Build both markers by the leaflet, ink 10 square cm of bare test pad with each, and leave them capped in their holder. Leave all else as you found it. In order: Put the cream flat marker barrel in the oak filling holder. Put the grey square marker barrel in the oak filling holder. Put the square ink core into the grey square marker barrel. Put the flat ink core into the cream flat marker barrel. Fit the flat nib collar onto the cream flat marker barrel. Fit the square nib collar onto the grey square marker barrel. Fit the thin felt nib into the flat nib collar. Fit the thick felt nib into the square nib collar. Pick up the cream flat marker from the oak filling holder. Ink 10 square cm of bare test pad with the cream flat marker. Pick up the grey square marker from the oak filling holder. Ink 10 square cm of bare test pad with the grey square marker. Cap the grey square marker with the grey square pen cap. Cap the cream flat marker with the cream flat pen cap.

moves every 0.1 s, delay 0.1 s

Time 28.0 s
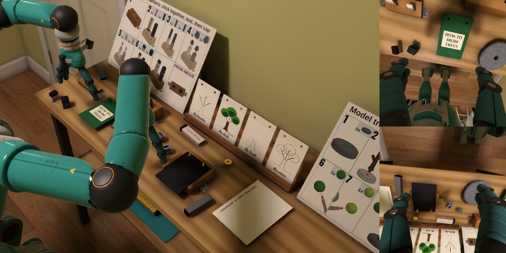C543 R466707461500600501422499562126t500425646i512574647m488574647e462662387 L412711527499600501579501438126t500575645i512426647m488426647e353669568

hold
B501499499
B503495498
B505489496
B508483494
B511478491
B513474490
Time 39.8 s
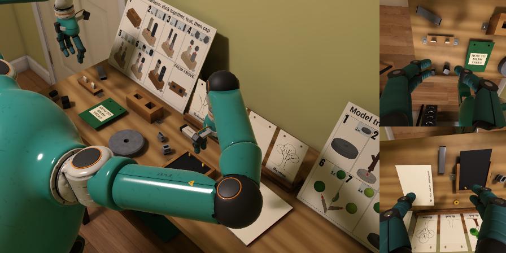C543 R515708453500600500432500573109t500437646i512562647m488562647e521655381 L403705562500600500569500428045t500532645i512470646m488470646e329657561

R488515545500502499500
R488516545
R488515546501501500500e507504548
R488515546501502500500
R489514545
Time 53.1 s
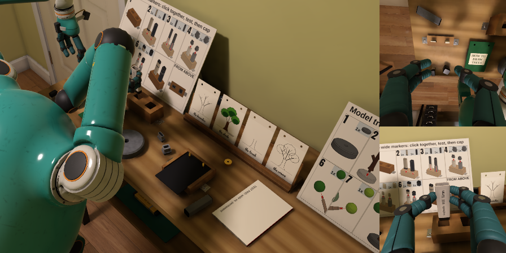C543 R453709541575509566566501425021t500481644i512519646m488519646e453646483 L403705562500600500569500428045t500532645i512470646m488470646e329657561

R500501500
R498502500499501500500
R497504500
R498505500
R500506500
R501505500t500528486i500475490m500475489
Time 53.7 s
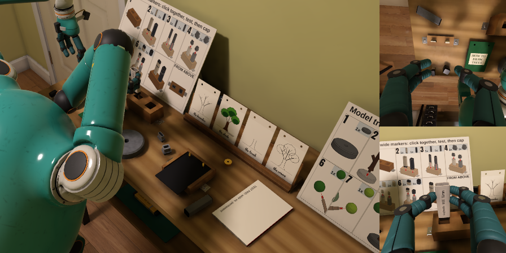C543 R452711541576510565565500424021t500481644i512519646m488519646e452647484 L403705562500600500569500428045t500532645i512470646m488470646e329657561

R500506500
R500506500
R500506501
R501505502
R502505502
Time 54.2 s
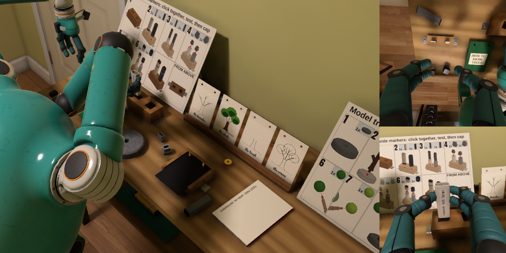C543 R453714541576510565565501424021t500481644i512519646m488519646e452650485 L403705562500600500569500428045t500532645i512470646m488470646e329657561

R502505502
R500505500
R499505499
R499505499
R500505499
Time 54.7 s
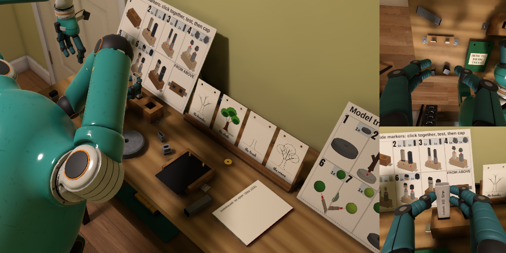C543 R453717542576510565565501424021t500481644i512519646m488519646e451652485 L403705562500600500569500428045t500532645i512470646m488470646e329657561

R500506500
R500506500
R500506500
R500506500
R500506500
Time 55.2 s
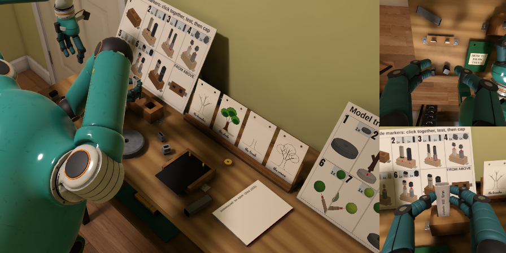C543 R453720542576510565565501424021t500481644i512519646m488519646e451655486 L403705562500600500569500428045t500532645i512470646m488470646e329657561

R500506499
R500506499
R500506500
R500506500
R499505500
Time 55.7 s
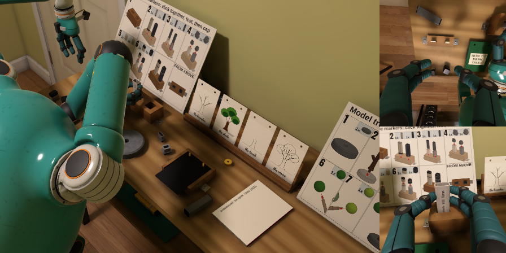C543 R453723542576510565565501424021t500481644i512519646m488519646e450657487 L403705562500600500569500428045t500532645i512470646m488470646e329657561

R499504500
R500503499
hold
hold
Rt500525489i500479492m500478491
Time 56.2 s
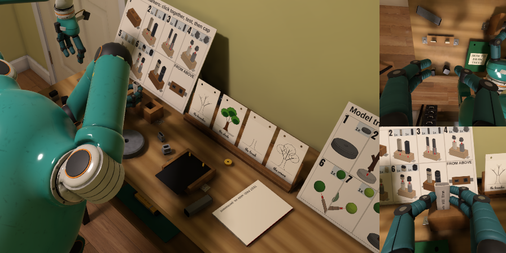C543 R453725542576510565565501424022t500480645i512519647m488519646e450659487 L403705562500600500569500428045t500532645i512470646m488470646e329657561

Rt500511496i500491497m500491497
Rt500499500i500501500m500501500
Rt500498500i500502500m500502500
Rt500498500i500502500m500502500
hold
Rt500499500i500502500m500502500
R497499499t500495500i500506500m500505500
R494498496t500494500m500505500
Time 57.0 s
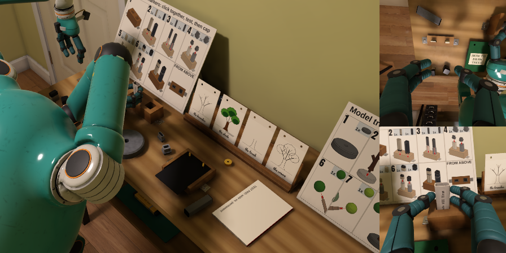C543 R453725541576510565565501424028t500477645i512522647m488522646e450659487 L403705562500600500569500428045t500532645i512470646m488470646e329657561

R490497492t500496500
R488494488t500498500m500503500
R491485487501502504500
R497473487501505508500e509474493
R513464491502510514500
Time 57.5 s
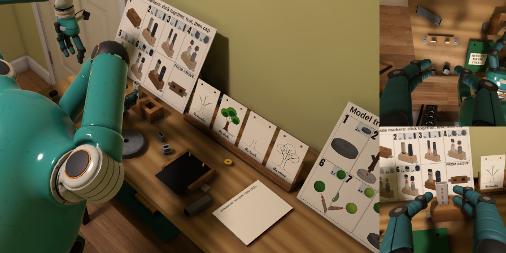C543 R448721537576511564564502424039t500472645i512528647m488528647e449656487 L403705562500600500569500428045t500532645i512470646m488470646e329657561

R528461496503514519500
R538464500504515523500
R542466501504516524500
R544469502504517524500
R544473502504517524500
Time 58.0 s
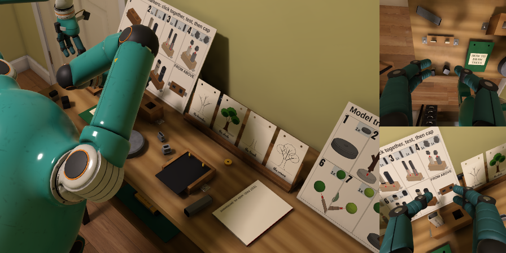C543 R463702534581537546539526412039t500472645i512528647m488528647e471640477 L404705562500600500569500428045t500532645i512470646m488470646e329657561

R544477502504517525500
R544481501504516524500
R544486501504516524500
R544489501504517524500
R544493501504517524500
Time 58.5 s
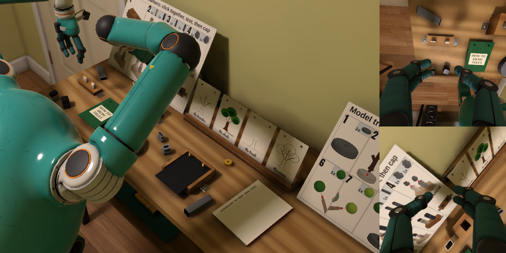C543 R486691534567569527494541409039t500472645i512528647m488528647e494638462 L403705562501600500569500428045t500532645i512470646m488470646e329657561

R545497501504516524500
R544501501504516524500
R544505501504516524500
R545509501504516524500
R545513500504516524500
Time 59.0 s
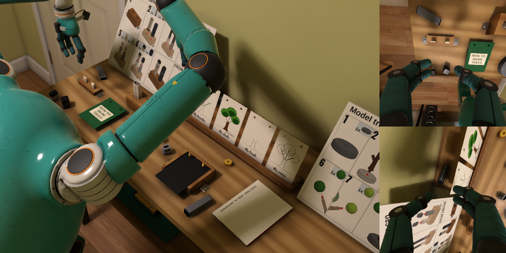C543 R509691535536592516449534421039t500472645i512528647m488528647e507645453 L403705562500600500569500428045t500532645i512470646m488470646e329657561

R542516500504516523500
R537518500504514520500
R529517500503511516500
R521513500502508511500
R512507501501505506500
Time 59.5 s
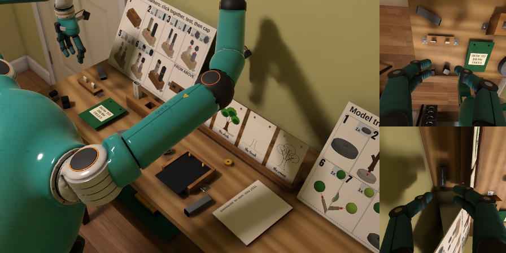C543 R530699535501598518421512440039t500472645i512528647m488528647e512656453 L404705562500600500569500428045t500532645i512470646m488470646e329657561

R504503500501502502500
hold
hold
hold
hold
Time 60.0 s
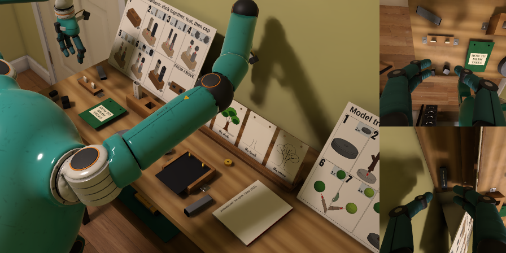C543 R532701535496598519418508444039t500472645i512528647m488528647e512659454 L403705562500600500569500428045t500532645i512470646m488470646e329657561

hold
hold
R500499501
hold
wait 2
R498500502498499496500t500498501i500501500m500501500
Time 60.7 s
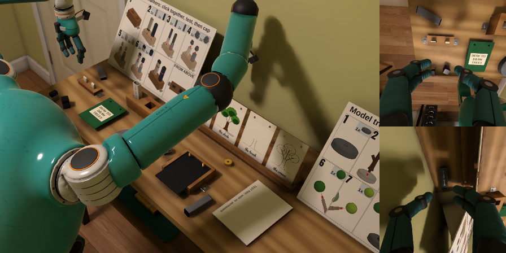C543 R533701535496598519418508444039t500472645i512528647m488528647e511658455 L403705562500600500569500428045t500532645i512470646m488470646e329657561

R495500504496499492500
R494500504495498491500
R496502502496499492500i500501500
R498512501
R499523501
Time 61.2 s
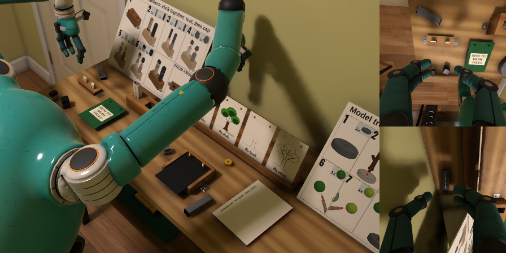C543 R530701537509599513420515441042t500470646i512529647m488529647e509657457 L403705562500600500569500428045t500532645i512470646m488470646e329657561

R502530501
R502532501500499500500
R502532502
R502531502
R502529502
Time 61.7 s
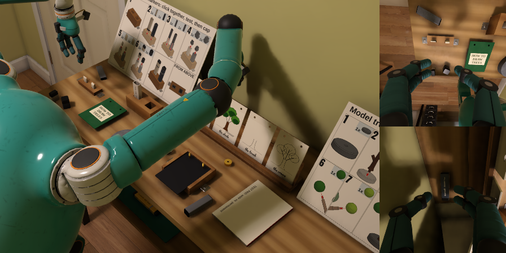C543 R531718537509599513421515441042t500470646i512529647m488529647e511664457 L403705562500600500569500428045t500532645i512470646m488470646e329657561

R502526502
R502521502
R502515501
R501509500
R500503500
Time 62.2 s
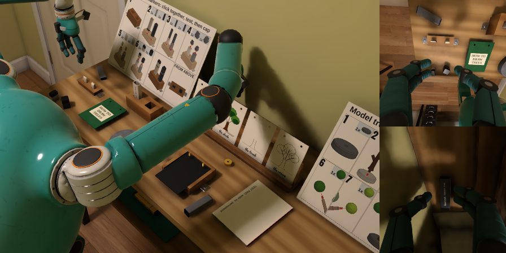C543 R532729538509599513421515441042t500470646i512529647m488529647e512671457 L403705562500600500569500428045t500532645i512470646m488470646e329657561

hold
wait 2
R499504499
R499508498
R500512497
R500513498
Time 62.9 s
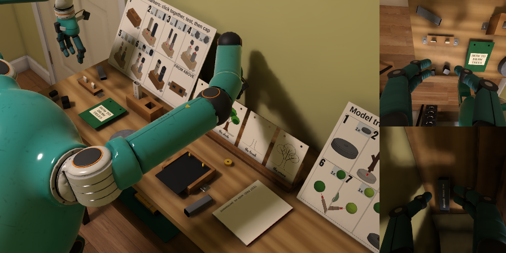C543 R532731538509599513421515441042t500470646i512529647m488529647e512672457 L403705562500600500569500428045t500532645i512470646m488470646e329657561

R500513499
R500511499500501500500t500505500i500495500m500496500
R499508500t500506500m500495500
R500505500t500506500i500495500m500495500
Rt500506500i500495500m500495500
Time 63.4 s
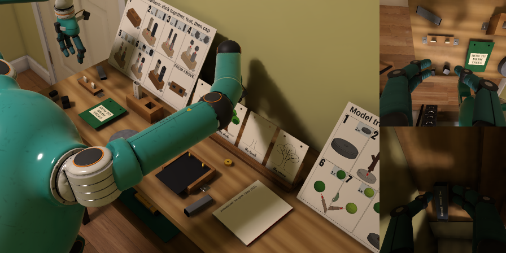C543 R532737537509599513420515441036t500473646i512526647m488526647e513675456 L403705562500600500569500428045t500532645i512470646m488470646e329657561

R500501500t500506500i500495500m500495500
Rt500506500i500495500m500495500
Ri500498500m500495500
Rt500502499m500499500
Rt500514494i500490496m500491497
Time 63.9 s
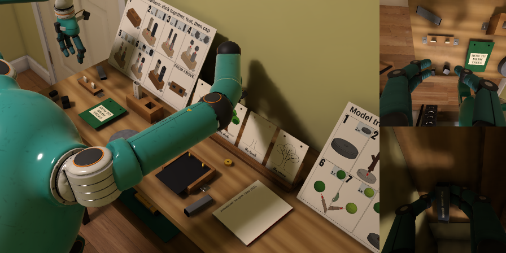C543 R532738537509599513420515442025t500479647i512521647m488521647e513675456 L403705562500600500569500428045t500532645i512470646m488470646e329657561

Rt500525488i500481493m500483493
Rt500532483i500474489m500476489
Rt500530484
Rm500476490
R500499500
R500494500
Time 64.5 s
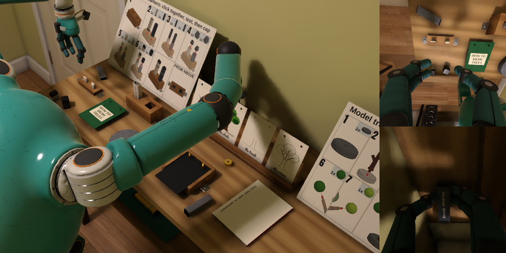C543 R532738537509599513420515441021t500482645i512520647m488520646e513675456 L403705562500600500569500428045t500532645i512470646m488470646e329657561

R501488500
R501483500
R500481500
R500478500
R500474500
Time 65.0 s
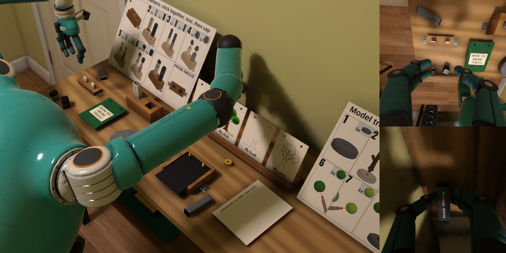C543 R532731537509599513420515441021t500482645i512520647m488520646e513672456 L403705562500600500569500428045t500532645i512470646m488470646e329657561

R500473500
R500473500
R500473500
R500473500
R500472500
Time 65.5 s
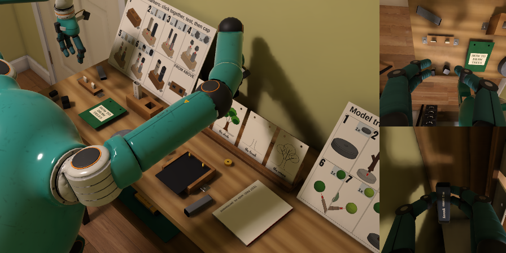C543 R532717537509599513420515441021t500482645i512521647m488520646e511665457 L403705562500600500569500428045t500532645i512470646m488470646e329657561

R500471500
R500471500
R499472499500499499500t500528486m500475489
R497471494499494493500e499479492
R495471488498489486500
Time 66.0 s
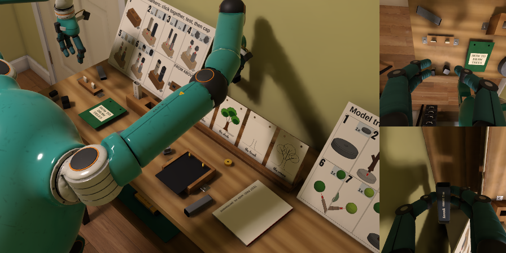C543 R532702537509599513421515441021t500482645i512520647m488520646e508657458 L403705562500600500569500428045t500532645i512470646m488470646e329657561

R492469484498486481500
R490468483497484477500
R488472484497482476500
R485476486497482476500
R483480489497483477500
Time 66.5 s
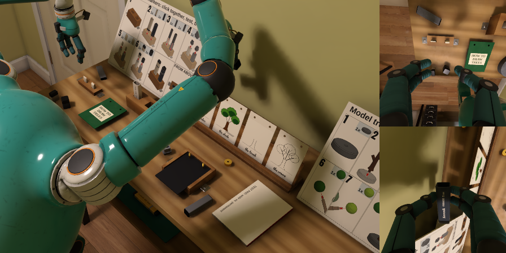C543 R528685529541590516449537422021t500482645i512520647m488520646e511644446 L403705562500600500569500428045t500532645i512470646m488470646e329657561

R480483492497482476500
R477488494496482476500
R473492495496483476500
R468498497497483477500
R464503499497482477500
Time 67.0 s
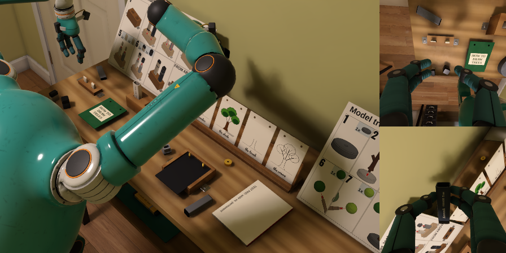C543 R517677525569566530497544410021t500482645i512520647m488520646e509635440 L403705562500600500569500428045t500532645i512470646m488470646e329657561

R460509501497482476500
R456515502497482476500e482494523
R454521502497483477500e477498531
R453524501498484479500e473503536
R452528501498485480500
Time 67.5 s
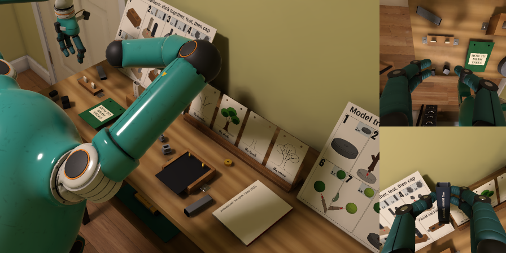C543 R495682526578534552544530415021t500482645i512520647m488520646e501632450 L403705562500600500569500428045t500532645i512470646m488470646e329657561

R454530502498487482500e460507542
R455534502498488484500e449507543
R459534501498489485500e443508539
R466535502498491487500e446514534
R475534505499493490500e452518527
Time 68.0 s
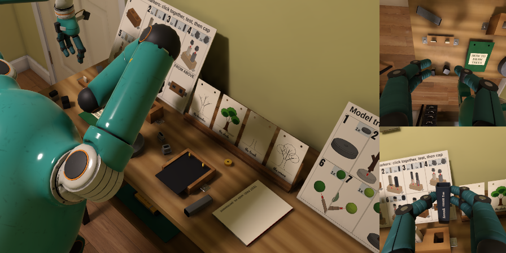C543 R469700527569509571571506430021t500482645i512520647m488520646e472638475 L403705562500600500569500428045t500532645i512470646m488470646e330657561

R486529507499495494500e467517518
R494522506499497497500
R499512504
hold
hold
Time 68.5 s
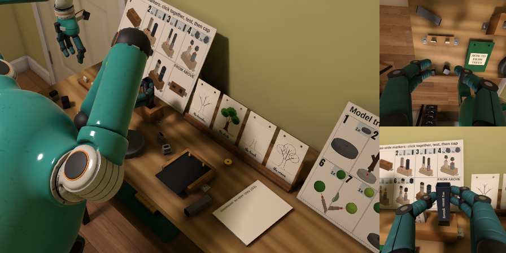C543 R463712530565504576576499435021t500482645i512520647m488520646e463645481 L403705562500600500569500428045t500532645i512470646m488470646e329657561

hold
hold
R500501500500501499500
R500503501499503498500
R500504501499503499500t500527487i500474489
R500504501e493502502
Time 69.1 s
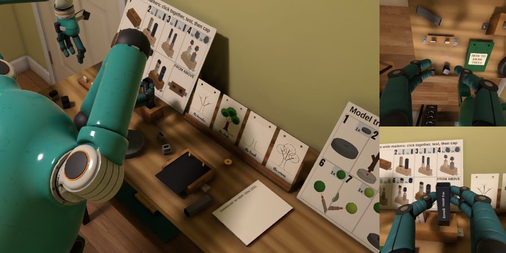C543 R464712530567504574574497433021t500482645i512520647m488520646e462646482 L403705562500600500569500428045t500532645i512470646m488470646e329657561

R501504501e491499501
R502504501500500499500e492499501
R502505502e494502502
R502505502e496502502
R500505501
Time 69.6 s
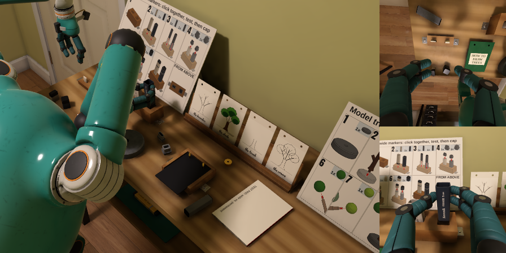C543 R464715530568503573574497432021t500482645i512520647m488520646e459646483 L403705562500600500569500428045t500532645i512470646m488470646e329657561

R499505499
R499505499
R499506499 L500500500
R500506499
R500506500
